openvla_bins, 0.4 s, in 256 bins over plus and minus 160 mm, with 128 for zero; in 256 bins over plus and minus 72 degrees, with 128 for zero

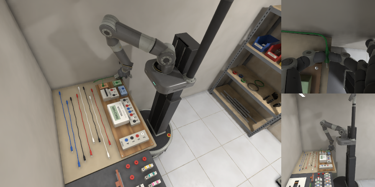R -188 -165 1515, -29 24 93, 88 -30 36, 5, tips 0 -17 158, 30 98 175, 0 11 159, -30 95 176. Base. Camera 1952, 11 -64 -76

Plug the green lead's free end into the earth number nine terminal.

129 123 122 128 128 128 0 128 130 127 128 126 129 128 127 127 128 128 128 128 128 128
